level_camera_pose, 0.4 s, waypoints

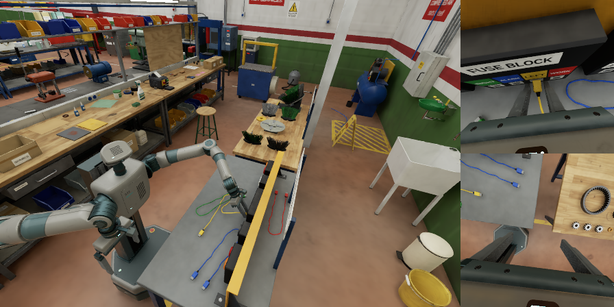R -390 846 431, 0 100 0, -37 0 -93, 128. L 163 1139 877, 47 86 -19, -37 0 -93, 36. Base. Camera 1210, 3 59 81, 100 -5 0
R402711358500600500463500407128 L541785469547586481463500407036 B500500500

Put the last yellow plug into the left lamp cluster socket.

R403711358 L538781470547586481463500407036
